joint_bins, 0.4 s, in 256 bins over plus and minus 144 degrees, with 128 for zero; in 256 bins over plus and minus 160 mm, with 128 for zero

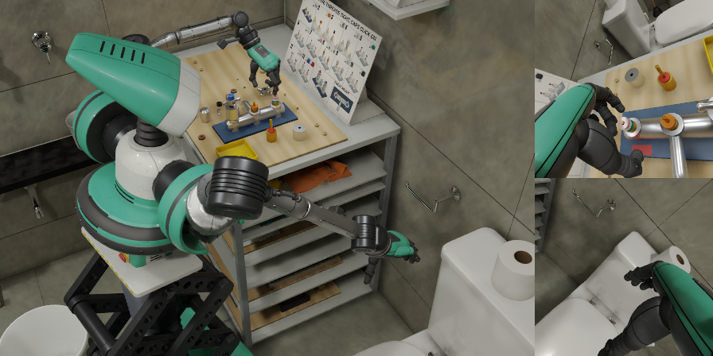R joints 25 146 -51 128 -7 12 128, 362 -468 933, 1 0 -100, 100 0 1, 96, tips 15 -12 123, 21 106 124, 4 106 125, -13 107 122, -28 104 102. L joints 107 51 -93 68 126 -75 -64, 598 262 958, 0 0 -100, -23 97 0, 42, tips 18 -11 120, 17 -87 123, 5 -49 100, -10 -40 66, -21 -39 59. Torso joints 199. Base. Camera -407 -1041 2045, 45 59 -67, 77 -63 -4

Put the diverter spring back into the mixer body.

128 128 128 128 128 128 128 255 128 128 128 128 128 128 128 128 128 128 128 128 128 128 128 128 128 128 128 128 128 128 255 126 137 127 131 122 127 130 98 134 128 128 128 128 128 128 128 128 128 128
